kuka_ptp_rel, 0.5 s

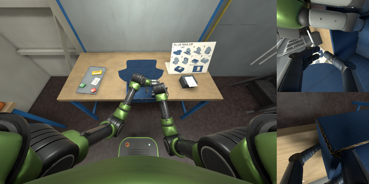R joints -12 1 114 -29 -100 -80, 530 -150 826, 36 26 -90, -6 96 26, 4, tips 0 -12 143, 12 9 144, -12 10 146. L joints -26 19 93 10 -82 -64, 591 -162 905, 22 -88 -42, 31 47 -83, 9, tips 0 10 143, 12 -16 147, -12 -16 147. Torso joints 565. Base. Head 0 58. Camera 102 0 1556, 53 0 -85, 0 -100 0

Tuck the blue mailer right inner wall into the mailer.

R: PTP_REL {A1 -3.55, A2 0.51, A3 -1.49, A4 -6.50, A5 -0.41, A6 0.85}
R: GRIP(0.0)
R: SET_thumb({thumb_x 0.0, thumb_y 7.5, thumb_z -4.3})
R: SET_index({index_x 0.0, index_y -5.7, index_z -3.8})
R: SET_middle({middle_x 0.0, middle_y -5.4, middle_z -2.5})
L: PTP_REL {A1 0.12, A2 0.09, A3 -0.50, A4 0.10, A5 0.31, A6 -0.16}
L: GRIP(22.8)
L: SET_thumb({thumb_x 0.0, thumb_y 8.0, thumb_z 2.2})
